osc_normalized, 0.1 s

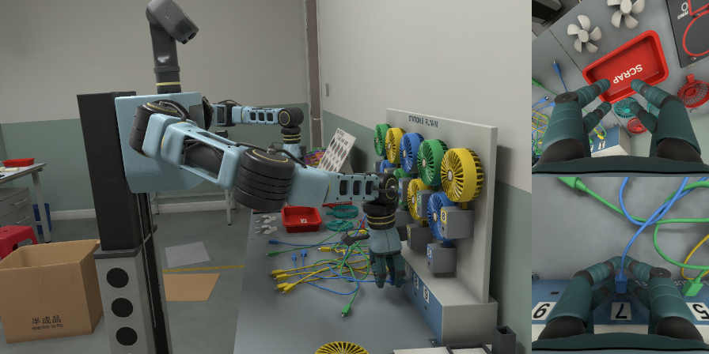R 548 -213 842, 10 0 -100, -1 100 -1, 0, tips 18 -3 130, 19 6 132, -19 14 130, -19 -12 130. L 377 320 964, 0 0 -100, 48 88 0, 26, tips 18 21 131, 19 -21 131, -19 -21 131, -19 21 131. Base. Camera 304 -1063 1288, -2 98 -22, 100 0 -7

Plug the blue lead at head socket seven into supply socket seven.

[0.004, 0.001, 0.004, 0.000, 0.000, 0.000, 1.00, 0.000, 0.000, 0.000, 0.000, 0.000, 0.000, 0.000, 0.000, 0.000, 0.000, 0.000, 0.000, 0.000, 0.000, 0.000, 0.000, 0.000, 0.000, 0.54, 0.000, 0.000, 0.000, 0.000, 0.000, 0.000, 0.000, 0.000, 0.000, 0.000, 0.000, 0.000, 0.000, 0.000, 0.000]
